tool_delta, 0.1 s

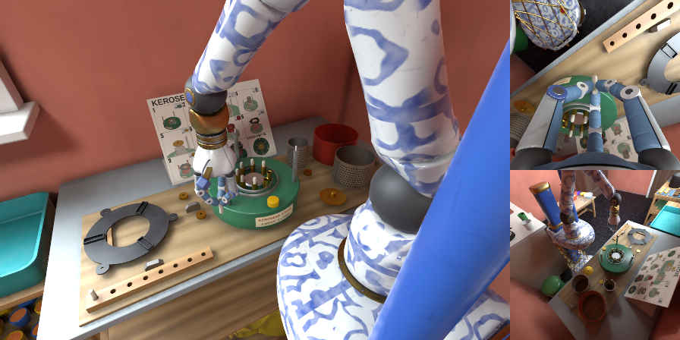R -94 414 468, -1 100 0, -81 -1 58, 5, tips 0 -10 146, 9 4 146, -9 5 146. Base. Camera 1366, -2 58 81, 100 3 0

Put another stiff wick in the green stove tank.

R445494487501499519495t500509495i487494492m513493492 B500500500
